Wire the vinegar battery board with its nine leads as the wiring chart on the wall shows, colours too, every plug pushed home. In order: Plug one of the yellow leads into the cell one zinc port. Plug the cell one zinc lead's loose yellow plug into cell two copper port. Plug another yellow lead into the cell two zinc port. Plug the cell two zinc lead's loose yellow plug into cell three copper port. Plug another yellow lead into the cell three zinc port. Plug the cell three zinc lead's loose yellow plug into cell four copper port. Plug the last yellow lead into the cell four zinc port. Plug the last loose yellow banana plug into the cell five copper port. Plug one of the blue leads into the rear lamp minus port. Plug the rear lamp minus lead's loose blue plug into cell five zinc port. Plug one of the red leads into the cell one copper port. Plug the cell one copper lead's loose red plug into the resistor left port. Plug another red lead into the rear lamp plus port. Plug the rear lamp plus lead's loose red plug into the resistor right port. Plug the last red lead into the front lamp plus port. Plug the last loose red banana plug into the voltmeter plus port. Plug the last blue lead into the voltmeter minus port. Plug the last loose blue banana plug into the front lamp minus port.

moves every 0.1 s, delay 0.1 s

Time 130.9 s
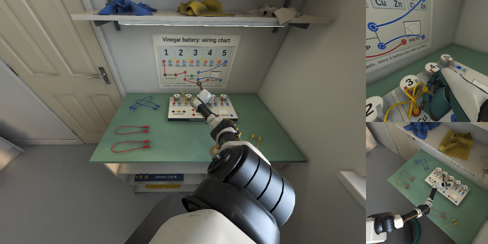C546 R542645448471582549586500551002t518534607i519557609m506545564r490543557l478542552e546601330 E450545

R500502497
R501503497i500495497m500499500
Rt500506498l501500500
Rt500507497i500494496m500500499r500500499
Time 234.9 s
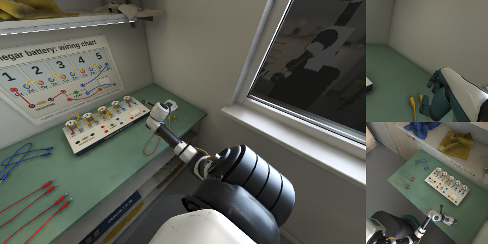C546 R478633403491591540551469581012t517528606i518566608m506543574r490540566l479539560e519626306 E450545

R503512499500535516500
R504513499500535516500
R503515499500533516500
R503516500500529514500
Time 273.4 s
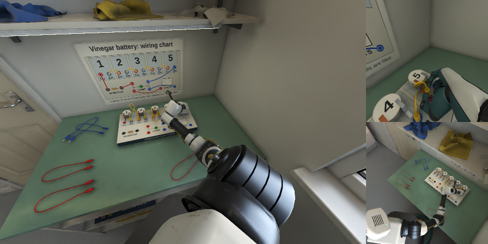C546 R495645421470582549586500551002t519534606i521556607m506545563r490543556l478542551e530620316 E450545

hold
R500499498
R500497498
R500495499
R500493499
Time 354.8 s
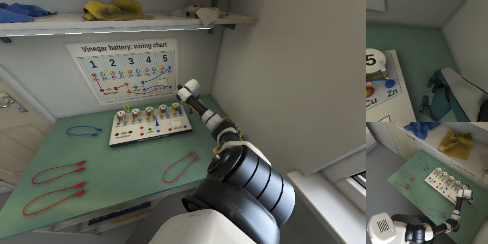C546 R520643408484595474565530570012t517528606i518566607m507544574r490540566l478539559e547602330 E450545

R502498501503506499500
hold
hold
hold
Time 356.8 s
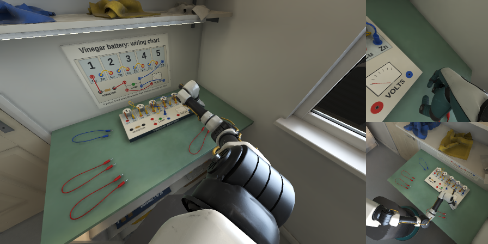C546 R521643410482597481573526564012t517528606i518566607m507544574r490540566l478539559e548603332 E450545

B524558462
B522554465
B519548469
B517542473
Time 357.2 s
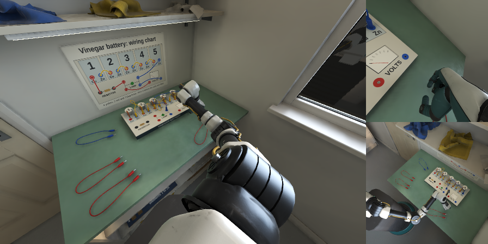C546 R521643410482597481573526564012t517528606i518566607m507544574r490540566l478539559e548603332 E450545

B514536476
B511529481
B508521486
B505513491
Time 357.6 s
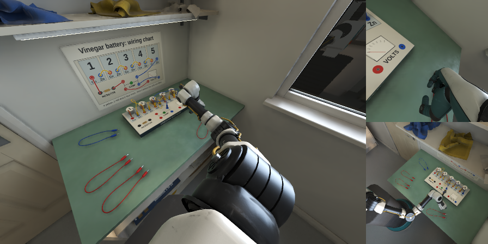C546 R522643410482597481573526564012t517528606i518566607m507544574r490540566l478539559e548603331 E450545

hold
hold
hold
R504497498502503500500 B500501500
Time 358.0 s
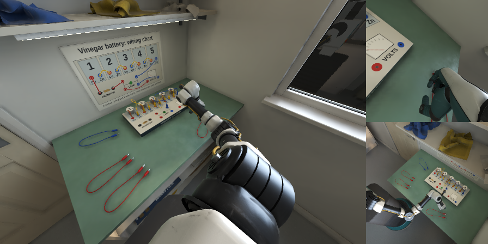C546 R521643410482597481573526564012t517528606i518566607m507544574r490540566l478539559e547603330 E450545

R506496496504507499500
R511496496508515497500
R516497496512521497500
R518498497514526496500
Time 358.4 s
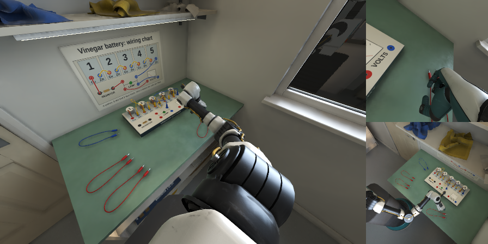C546 R525643410483598492582519554012t517528606i518566607m507544574r490540566l478539559e550603329 E450545

R518498497516529496500
R516499496517531496500
R515499495517531496500
R514500496516531495500
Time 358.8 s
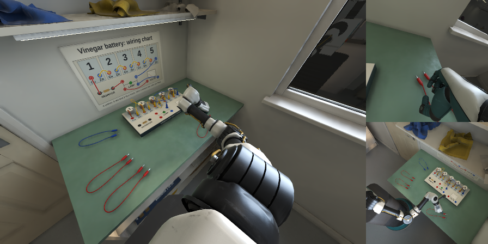C546 R532643410491597521598505518012t517528606i518566607m507544574r490540566l478539559e552605325 E450545

R515501497516531495500
R516504498515528496500
R516506498514524496500
R511509498509515497500
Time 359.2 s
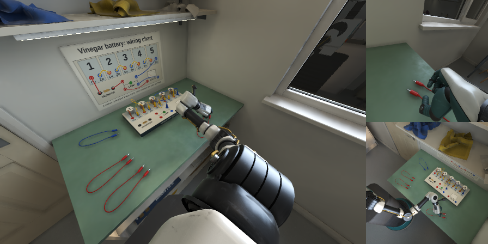C546 R540644410510590542597500476012t517528606i518566607m507544574r490540566l478539559e546610324 E450545

R506510498504507499500
R502506498
hold
R500499499500500500500
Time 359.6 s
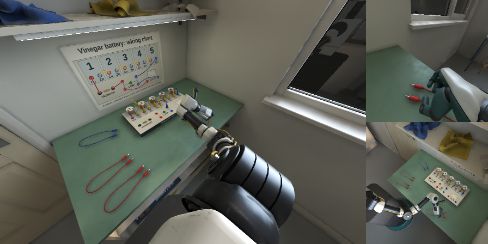C546 R543648410516587546594500466012t517528606i518566607m507544574r490540566l478539559e543611323 E450545

hold
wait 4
R500498500
hold
hold
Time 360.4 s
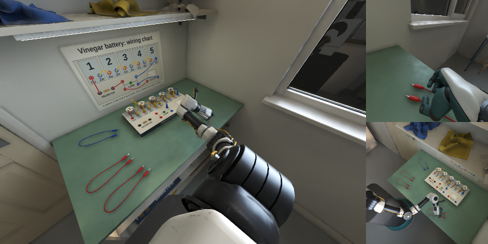C546 R543648410516587546594500466012t517528606i518566607m507544574r490540566l478539559e542611323 E450545

hold
R500499502
R500501506500498500500
R499504512500496500500
R499507517500494500500
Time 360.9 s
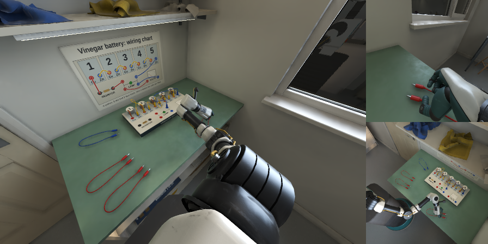C546 R543648412516587546594500467012t517528606i518566607m507544574r490540566l478539559e541611324 E450545

R499511517
R500514513501498500500
R500515507
R499513501
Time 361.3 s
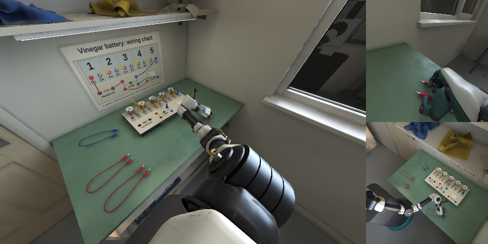C546 R542654419513588546596500472012t517528606i518566607m507544574r490540566l478539559e534610326 E450545

R496508500
R493504500
R492502501
R493502500
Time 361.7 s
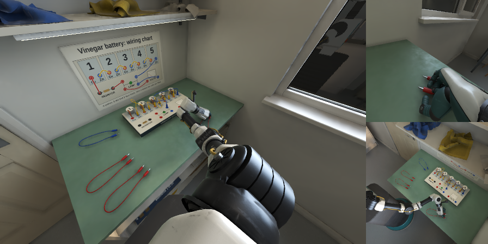C546 R541658420513587547596500473012t517528606i518566607m507544574r490540566l478539559e530610326 E450545

R496503499
R498503499
R500501499
Rm499499501
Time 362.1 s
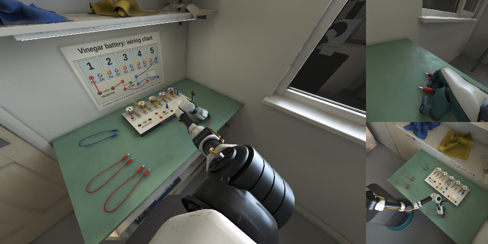C546 R539660421513587547596500473012t517528606i518566607m507544573r490540566l478539559e527610327 E450545

Rm499499502
hold
hold
hold
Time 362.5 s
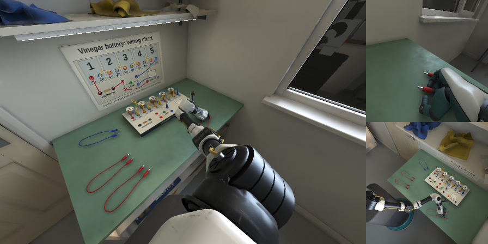C546 R539660421513587547596500473011t517528606i518566607m506543574r490540566l478539559e527610327 E450545

Rm500501501
hold
hold
Rt500499501m501501501
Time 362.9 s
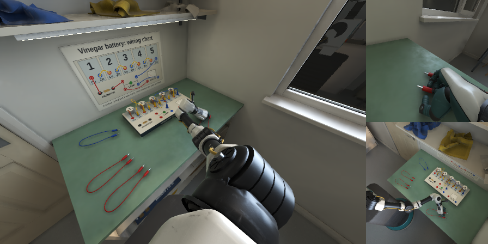C546 R539660421513587547596501473011t517528606i518566607m506543574r490540566l478539559e527610327 E450545

Rt500504501i500496501
hold
Rt500504500i500495500m499500500
Rt500503500i501495500
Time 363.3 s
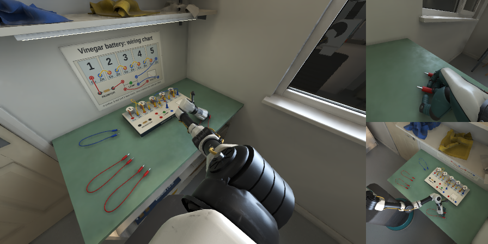C546 R539660421513587547596500473008t518531607i518563608m507544575r490540566l478539559e527610327 E450545

R500501498i500499500
Ri500501500
Rt499502500
Rt499500499i500496499m500500499
